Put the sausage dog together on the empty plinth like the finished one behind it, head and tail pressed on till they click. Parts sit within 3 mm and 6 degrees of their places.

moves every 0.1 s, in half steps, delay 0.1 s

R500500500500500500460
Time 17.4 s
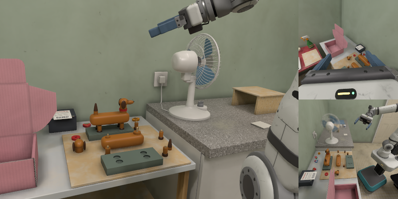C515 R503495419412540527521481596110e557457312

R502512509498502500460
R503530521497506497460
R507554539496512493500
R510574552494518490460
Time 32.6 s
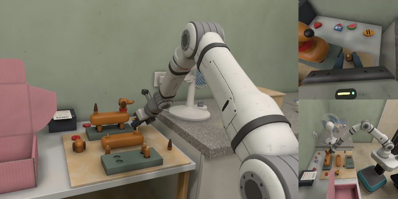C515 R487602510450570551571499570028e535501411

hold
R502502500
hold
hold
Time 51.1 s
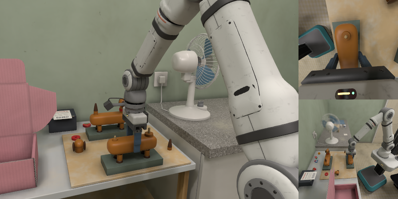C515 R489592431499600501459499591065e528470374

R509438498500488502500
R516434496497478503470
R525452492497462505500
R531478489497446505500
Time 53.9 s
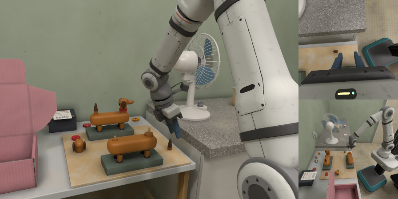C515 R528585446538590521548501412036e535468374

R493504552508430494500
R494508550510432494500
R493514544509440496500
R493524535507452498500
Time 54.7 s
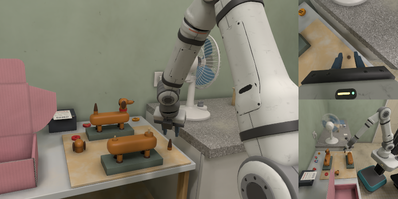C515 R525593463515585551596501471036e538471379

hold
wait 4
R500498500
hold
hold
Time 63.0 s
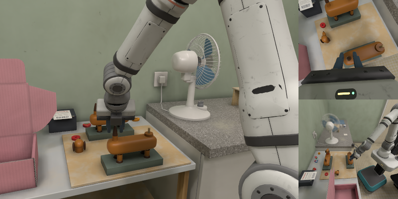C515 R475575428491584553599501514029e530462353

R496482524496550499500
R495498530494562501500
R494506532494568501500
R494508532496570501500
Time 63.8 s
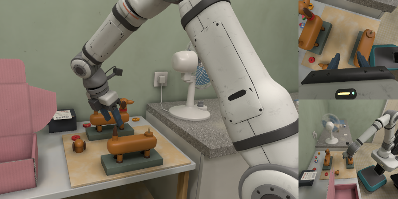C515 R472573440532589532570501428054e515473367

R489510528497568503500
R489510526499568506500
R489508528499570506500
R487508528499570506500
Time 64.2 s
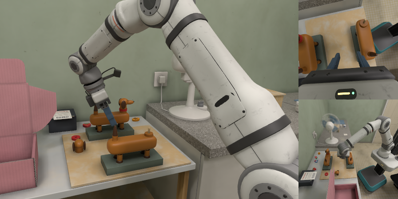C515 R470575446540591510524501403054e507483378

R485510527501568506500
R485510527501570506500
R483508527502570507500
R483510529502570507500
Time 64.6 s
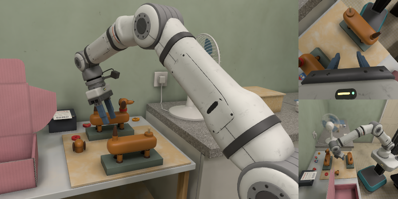C515 R466577452535593489470500404054e504495390

R479508526502570507500
R476510523503568505500
R470510521505568503500
R469508519505570503500
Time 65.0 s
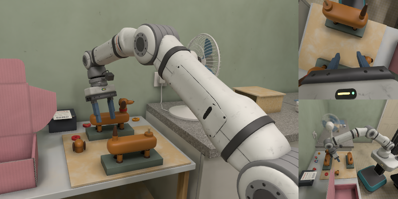C515 R461579457522595476426500432054e504505399

R465508516505570503500
R463508516505570503500
R461510515507570504500
R461508515508570502500
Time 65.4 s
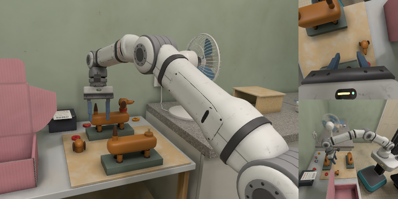C515 R453581461505596472402500479054e504511403

R461508515506570499500
R461510517506570499500
R463510518506570499500
R463506516506570499500
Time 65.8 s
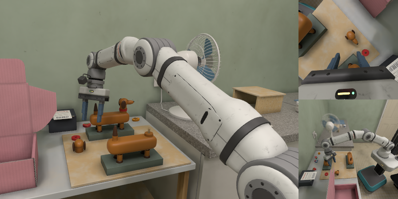C515 R445583465492597478405499532054e504513404

R463508518505572497500
R463508518505572497500
R465508518505570497500
R467506519503570495500
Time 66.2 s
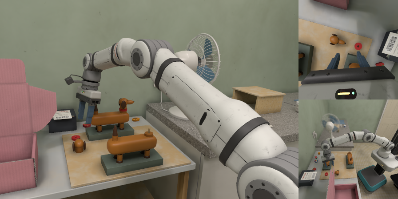C515 R436585469484598488435499576054e502514403

R467508519503570495500
R465510518503570495500
R469512517501568494500
R471520516501564496500
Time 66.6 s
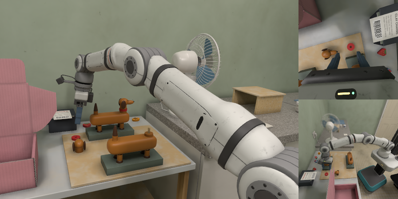C515 R429587473484599498483500599054e498519403

R474538512501552496500
R484552508500536498500
R491556504500520498500
R498544501500508500500
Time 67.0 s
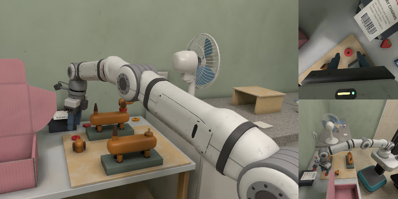C515 R424596475487599503517500599054e493530404

R498524500
R500508500500500500500
hold
hold
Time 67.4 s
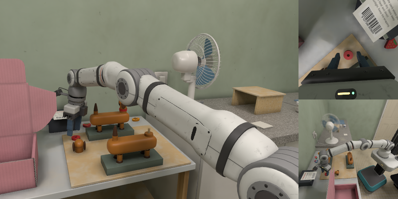C515 R424601475487599503519500598054e492534404

hold
R502508500
R500516500
R500522498
R500522498
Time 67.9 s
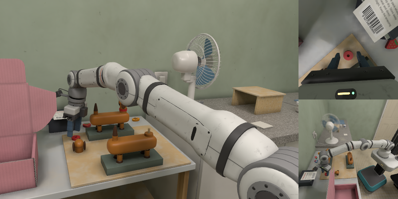C515 R424603475487599503519500598054e492534404

R500518500
R500512500500500500460
R500508500500500500460
R500504500500500500460
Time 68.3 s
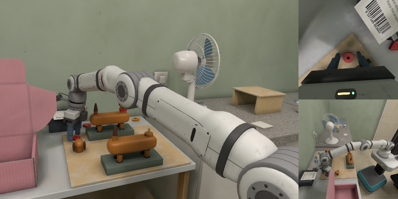C515 R424607475487599503519500598054e492535404

R500502500500500500460
R502500499500500500460
hold
hold
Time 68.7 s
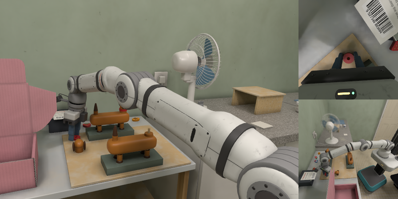C515 R424607475487599503519500598034e492536404

hold
hold
R500476500
R504450499
R516424492500496500500
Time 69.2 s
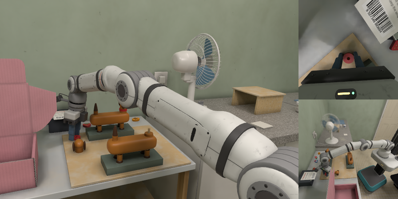C515 R424606475487599503519500598034e492535404

R533414483500492500500
R552420474500488500500
R568436465500484500500
R580454460500480500500
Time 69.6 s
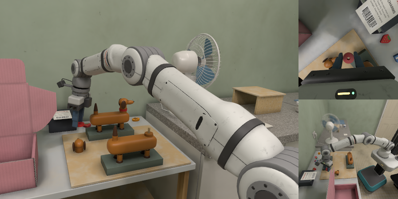C515 R431589472487599502513499599034e498515400

R587466455498478500500
R594476451499478498500
R596480452499476498500
R596482452498476500500
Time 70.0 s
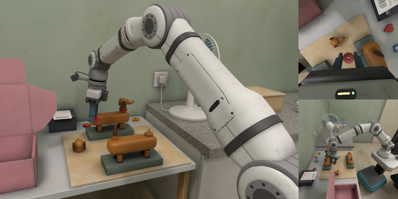C515 R450581462487599501498499600034e510492392

R596482452500476500500
R597482450500476498500
R597480450499476498500
R596482453498476500500
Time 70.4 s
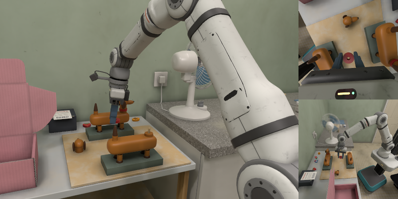C515 R471577451487599499479498598034e523477383

R596484453498478500500
R590486454500478498500
R580490458500480498500
R561498472499486498500
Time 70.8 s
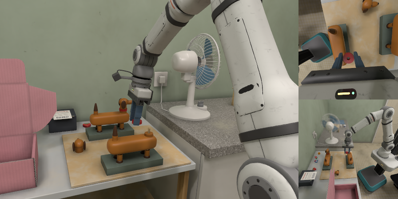C515 R491574441487599497463498593034e535468372

R537504482498490500500
R516506492
hold
hold
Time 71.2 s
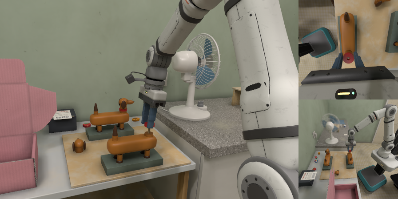C515 R501574436488599495455499589034e539465369

hold
hold
R498504501
R498510501
R500516500
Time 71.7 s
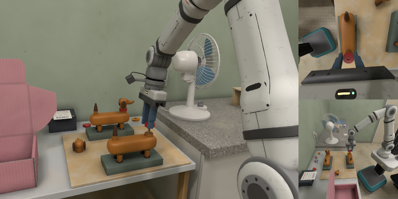C515 R501574437488599495455499589034e539465369

R500518500
R500520500
R500520500
R500516500
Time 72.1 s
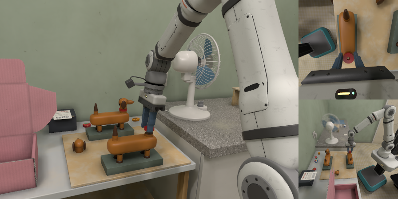C515 R500578437488599495455499589034e538466371

R500510500
hold
R500502500
hold
hold
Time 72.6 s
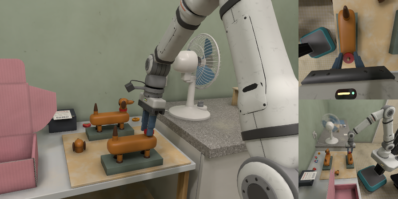C515 R500581437488599495455499589034e538467372

R500500500500500500512
R500496500
R498478501500498500500
R491458502500494498500
R472458504503480495500
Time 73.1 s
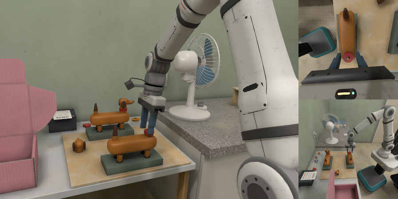C515 R500577437489599495454499589046e538466371

R451472507506466491520
R429498513509452488500
R415520518514440485500
R407530518516434485500
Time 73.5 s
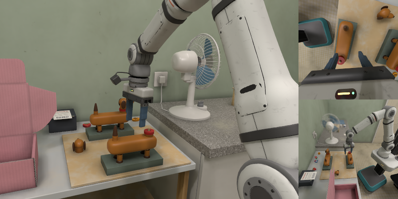C515 R488574439497600499430499572066e533467371

R405530520517434488500
R405530520520436493500
R402532521522434495500
R398530520521434497500
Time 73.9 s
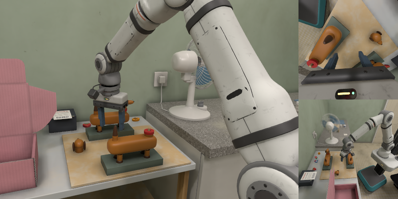C515 R467581443503599514404499529066e519475375

R398530520521436499500
R403532519520438501500
R409534517520442503500
R436534511515458506500
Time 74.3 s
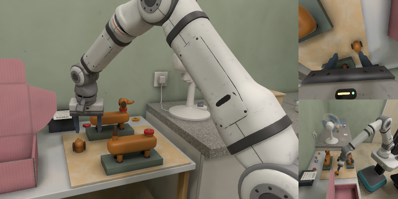C515 R445588448494596529402500481066e507482377

R463530507507476504500
R487516503503490503500
R498506501
hold
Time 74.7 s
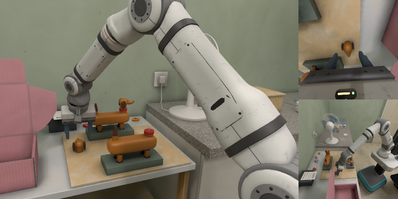C515 R437593449487594533406500465066e503487378

hold
R500512500
R500526500
R500536500
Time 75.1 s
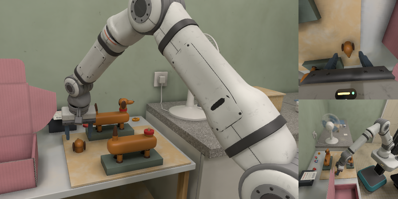C515 R438595449487594533406499465066e502487379

R502536500
R502534499
R500528500
R500520500
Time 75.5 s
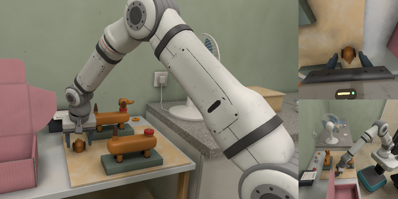C515 R438602449487594533406499465066e500490381

R500512500500500500460
R500506500500500500460
R500504500500500500460
R500502500500500500460
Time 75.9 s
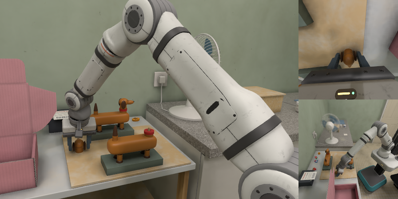C515 R438605449487594533406499465050e499492382

R500500498500500500490
R500500498500500500490
R500500500500500500490
hold
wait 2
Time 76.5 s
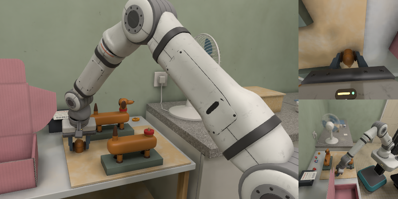C515 R438605449487594533406499465047e499492382

hold
R502480500500502500500
R508458500500504500500
R526438496500516500500
R547432493500530500500
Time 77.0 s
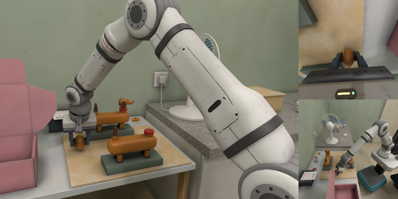C515 R439599449488594533405499468047e501490381

R568436490500544500500
R585446488500556500500
R594454488500560500500
R594458486499562498500
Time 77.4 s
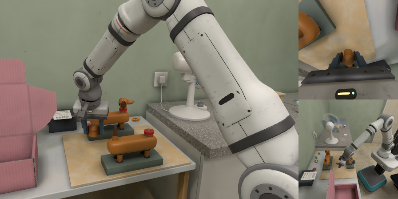C515 R455586447500594535400498503047e509480375

R595460484499562498500
R595460484500562500500
R595458482500564500500
R595458482500564500500
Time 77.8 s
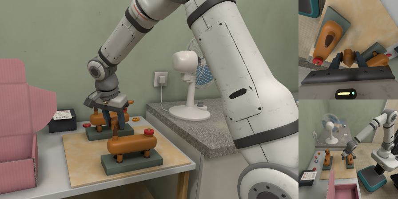C515 R475577443515594531412498548047e519472370

R593460482500562498500
R591462483499560498500
R580474485498554500500
R563490487500544500500
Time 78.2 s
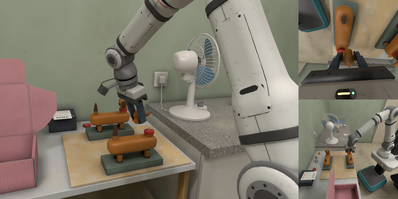C515 R495569439527594520443499582047e528467366

R539508491500528500500
R519520497500512500500
R506516499500504498500
hold
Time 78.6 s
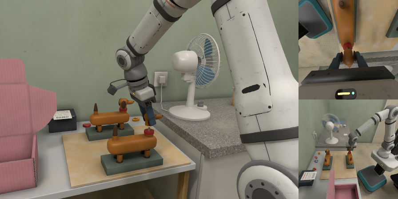C515 R503571438530594515459499591047e531466366

hold
R500500500
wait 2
R500504500498500501500
R500510500
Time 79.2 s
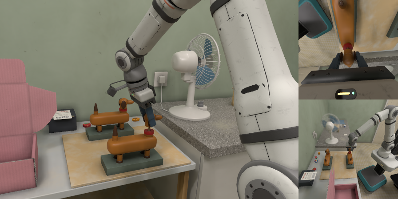C515 R503572438531594515459499591047e531466366

R500516500
R500518500
R500512500
hold
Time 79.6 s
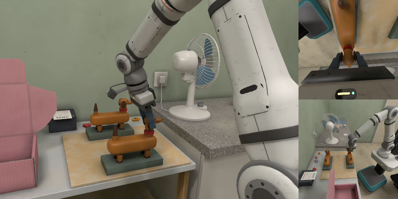C515 R503574438530594514459500591047e530467367

hold
R502512500500500500500
R502518500
R502524500
R502526500
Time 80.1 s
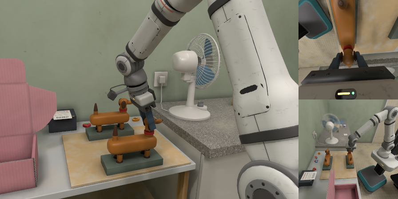C515 R503575438530594515459499591047e530467368

R502526500
R502524500
hold
R504522501
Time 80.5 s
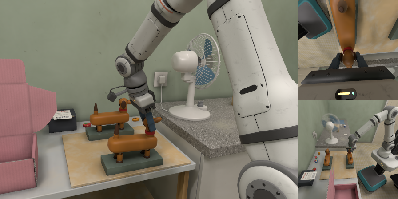C515 R503576438530594515459498591047e529467368

R504516501
R502508500
R502500500
R502496500
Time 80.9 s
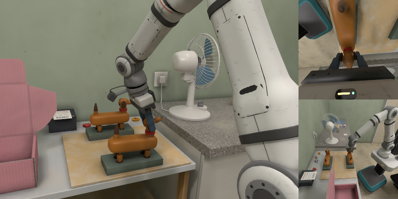C515 R503576438530594515459499591047e529467368

R502494500
hold
hold
hold
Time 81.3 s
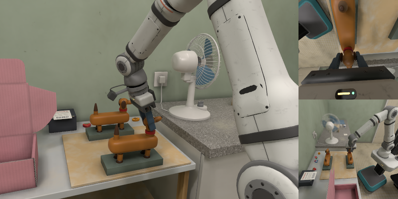C515 R503575438530594514459499591047e530467368

R502506500
R502512500
R502520500
R504530501
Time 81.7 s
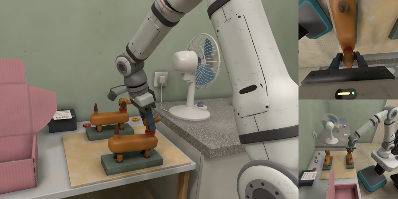C515 R503575438530594515459499591047e530467368

R504530501
R504532501
hold
R504528501
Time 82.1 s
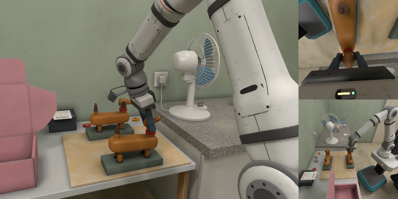C515 R503576438530594516459498591047e529467368

R502518500
R502506499
R502498499
R502494500
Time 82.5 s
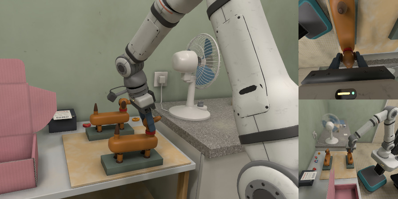C515 R503576438530594515459499591047e529467368

R502492500
hold
hold
hold
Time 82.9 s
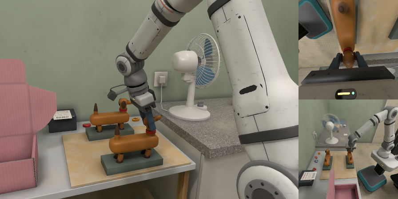C515 R503575438530594514459499591047e530467368

R498498500497500512500
R498498500492502523500
R500498500490502531500
R497498497490502533500
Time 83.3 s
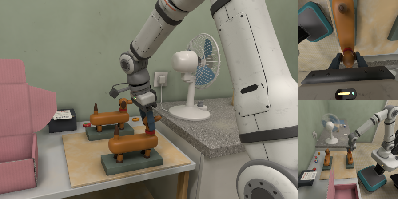C515 R503575438522597511460498592047e532466367

R497498497490502531500
R498496500493500527500
R500496502496500516500
hold
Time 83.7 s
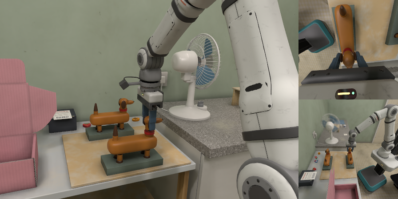C515 R502575437500600505461495592047e538464366

hold
hold
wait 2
R500502498
hold
